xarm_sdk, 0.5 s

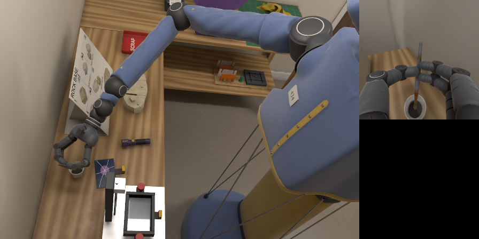R 894 -13 151, 49 77 -41, 84 -54 0, 1, tips 0 -13 158, 15 10 160, -15 10 160. Base. Camera 722 578 1290, -20 -58 -79, -98 9 18
arm.set_servo_cartesian([894.3, -13.4, 150.9, 179.8, -65.6, 57.4])
arm.set_gripper_position(5)
arm.move_thumb(0.0, -13.3, 158.5)
arm.move_index(15.2, 10.2, 159.7)
arm.move_middle(-15.2, 10.2, 159.9)
base.move(0.0, 0.0, 0.0)

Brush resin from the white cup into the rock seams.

arm.set_servo_cartesian([896.0, -10.1, 171.3, 179.9, -65.6, 57.4])
arm.set_gripper_position(1)
arm.move_thumb(0.0, 4.8, 145.5)
arm.move_index(15.2, -6.1, 148.6)
arm.move_middle(-15.2, -3.6, 152.7)
